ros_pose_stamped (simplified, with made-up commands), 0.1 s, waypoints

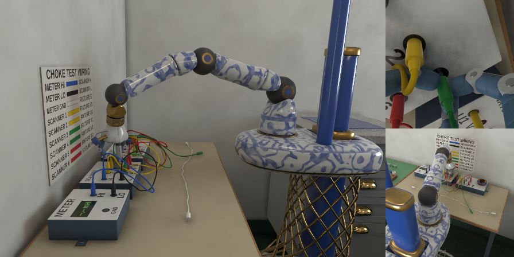R 688 123 867, 12 -23 -96, 50 -83 26, 5, tips 0 -19 132, 6 3 132, -5 3 132. Base. Camera 443 1138 1210, -4 -98 -21, -100 3 3
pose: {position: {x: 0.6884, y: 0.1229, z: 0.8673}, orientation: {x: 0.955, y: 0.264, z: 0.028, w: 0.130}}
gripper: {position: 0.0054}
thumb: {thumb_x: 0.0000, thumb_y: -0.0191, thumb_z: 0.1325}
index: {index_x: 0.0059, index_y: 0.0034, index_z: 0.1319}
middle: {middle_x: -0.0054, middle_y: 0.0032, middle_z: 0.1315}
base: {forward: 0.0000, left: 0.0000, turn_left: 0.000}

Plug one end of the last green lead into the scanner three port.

pose: {position: {x: 0.6883, y: 0.1229, z: 0.8585}, orientation: {x: 0.956, y: 0.264, z: 0.027, w: 0.128}}
gripper: {position: 0.0000}
thumb: {thumb_x: 0.0000, thumb_y: -0.0084, thumb_z: 0.1258}
index: {index_x: -0.0072, index_y: -0.0038, index_z: 0.1219}
middle: {middle_x: 0.0066, middle_y: -0.0031, middle_z: 0.1225}
base: {forward: -0.0001, left: -0.0005, turn_left: 0.000}
